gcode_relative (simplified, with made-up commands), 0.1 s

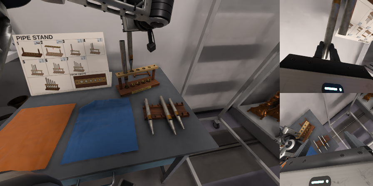R 428 -111 1279, 57 0 -82, 0 -100 0, 110. L 574 216 1138, 68 68 -28, -71 71 0, 21. Base. Camera 121 26 1192, 73 23 -64, 30 -95 0

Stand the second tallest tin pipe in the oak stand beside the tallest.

T2 G91 G1 X0.1 Y0.2 Z-5.2 A0.0 B0.0 C0.0 S17.2
